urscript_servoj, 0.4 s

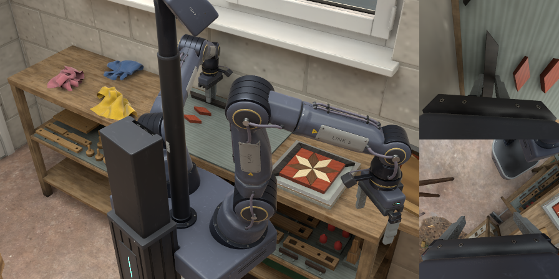R joints 47 -18 -5 108 -14 74 -25, 180 -471 302, -1 0 -100, 44 90 0, 110. L joints 20 61 -29 48 9 64 66, 566 516 38, 0 0 -100, -98 -20 0, 25. Torso joints 492. Base. Camera -657 -836 1174, 53 60 -60, 73 -68 -3
servoj([0.8285, -0.3129, -0.0932, 1.8860, -0.2503, 1.2962, -0.4284]) # right
rq_move(0) # right
servoj([0.3498, 1.0648, -0.4995, 0.8303, 0.1525, 1.1097, 1.1478]) # left
rq_move(198) # left
set_torso([0.492])
set_base([0.000, 0.000, 0.0000])

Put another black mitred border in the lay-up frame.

servoj([0.1626, 0.8860, -0.5041, 1.1827, 0.0864, 0.9744, 1.0964]) # left
rq_move(216) # left
set_base([0.000, 0.000, -0.0005])
